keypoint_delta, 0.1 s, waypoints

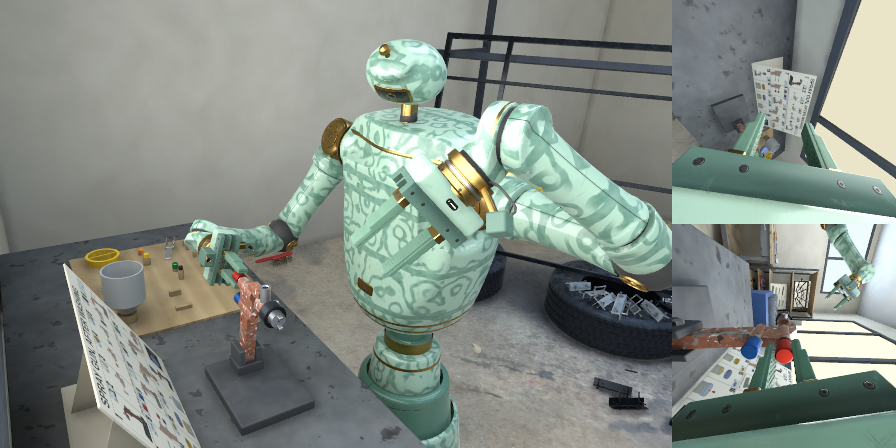R -171 494 926, 52 0 -85, 22 -96 14, 22. L 62 273 590, -71 71 -3, -68 -70 -22, 52. Base. Camera 708, 2 37 93, 100 -4 0

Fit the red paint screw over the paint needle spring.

R504500500505479503495521497 L501500499499501500499500501 B500500500
